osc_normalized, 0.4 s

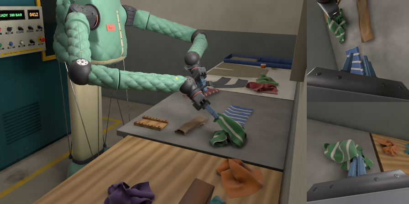R 974 -316 905, 82 -18 -54, 11 -88 46, 2. L 815 -70 939, 55 -39 -74, -61 42 -67, 29. Base. Camera 1350 -1550 1393, -47 82 -32, 86 51 2

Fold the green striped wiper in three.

[-0.020, -0.003, 0.082, -0.306, 0.046, 0.215, 1.00, 0.000, 0.000, 0.000, 0.000, 0.000, 0.000, 0.48, 0.000, 0.000, 0.000]
